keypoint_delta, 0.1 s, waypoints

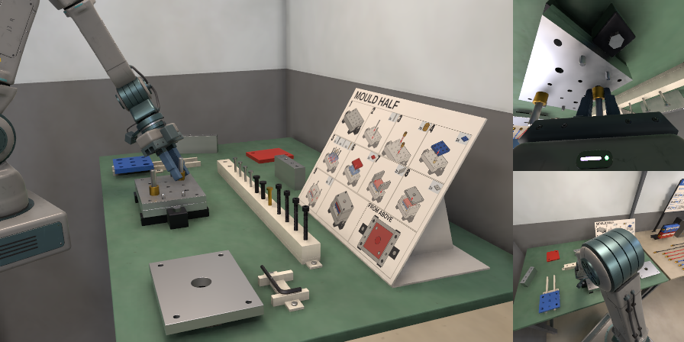R -195 344 1142, 48 85 -23, 44 -1 90, 20. Base. Camera 1263, -1 29 96, 100 3 0

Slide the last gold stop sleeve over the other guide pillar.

R502502498496500491505500509 B500500499
